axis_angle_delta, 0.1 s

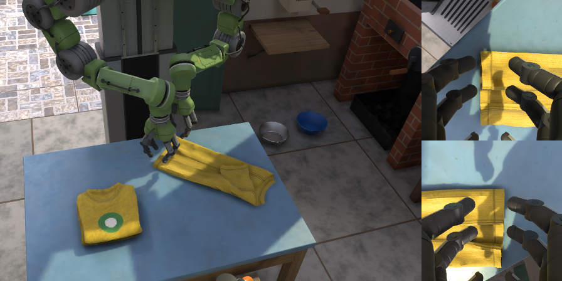R 275 -29 63, -3 2 -100, -71 -70 0, 33, tips 18 -25 147, 18 24 146, -18 25 146, -18 -25 147. L 183 64 62, 3 -3 -100, 71 71 0, 34, tips 19 25 146, 18 -25 147, -18 -25 147, -18 25 147. Base. Camera 1256 -332 1096, -65 32 -68, 37 93 8

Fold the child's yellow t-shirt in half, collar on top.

right position: 0.0 0.0 -0.1; gripper: 3.4; index: 0.0 0.1 0.0; middle: 0.0 0.0 0.0; ring: 0.0 0.0 0.0
left position: 0.1 0.0 -0.1; gripper: 3.4; thumb: 0.0 0.0 0.0; index: 0.0 0.0 0.0; middle: 0.0 0.0 0.0; ring: 0.0 0.1 0.1
base: 0.0 0.0 0.0
